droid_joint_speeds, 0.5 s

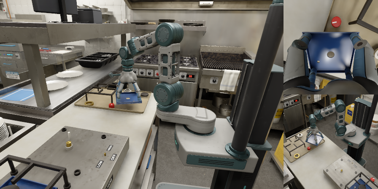R joints 8 27 -3 122 0 61 83, 460 -191 988, 0 0 -100, -48 -88 0, 156, tips 0 -88 159, 88 0 159, 0 88 160, -88 0 159. Torso joints 582. Base. Camera 269 750 1400, 10 -92 -39, -99 -12 2

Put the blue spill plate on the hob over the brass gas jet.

[-0.17, -0.19, -0.12, 0.06, 0.02, 0.04, -0.36, 0.00, 0.000, -0.010, -0.007, 0.010, 0.000, -0.005, 0.000, 0.012, -0.009, -0.012, 0.000, -0.007, 0.000, 0.000, 0.000, 0.000]
